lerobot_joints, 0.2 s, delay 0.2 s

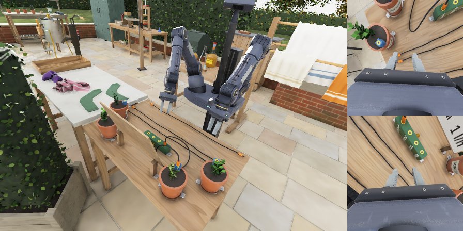R joints -17 39 -4 106 -45 17 -9, 538 -73 163, 43 18 -89, 80 -52 28, 40. L joints -12 26 -22 103 -19 25 -25, 543 283 220, 43 4 -90, -44 -86 -25, 40. Torso joints 531. Base. Camera 1210 541 759, -64 -51 -57, -66 74 8
{"right_j1.pos": -17.0, "right_j2.pos": 39.3, "right_j3.pos": -3.6, "right_j4.pos": 105.7, "right_j5.pos": -44.9, "right_j6.pos": 16.7, "right_j7.pos": -8.8, "right_grip.pos": 37, "left_j1.pos": -12.4, "left_j2.pos": 25.7, "left_j3.pos": -22.4, "left_j4.pos": 103.2, "left_j5.pos": -19.0, "left_j6.pos": 25.3, "left_j7.pos": -24.9, "left_grip.pos": 37, "t1.pos": 531.3, "forward.pos": 0.0, "left.pos": 0.0, "turn_left.pos": 0.0}

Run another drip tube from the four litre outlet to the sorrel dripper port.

{"right_j1.pos": -10.2, "right_j2.pos": 38.6, "right_j3.pos": -3.4, "right_j4.pos": 105.0, "right_j5.pos": -49.7, "right_j6.pos": 24.2, "right_j7.pos": -24.8, "right_grip.pos": 37, "left_j1.pos": -14.7, "left_j2.pos": 34.1, "left_j3.pos": -24.9, "left_j4.pos": 96.8, "left_j5.pos": -23.6, "left_j6.pos": 33.8, "left_j7.pos": -31.0, "left_grip.pos": 37, "t1.pos": 531.2, "forward.pos": -0.2, "left.pos": 0.0, "turn_left.pos": 0.0}
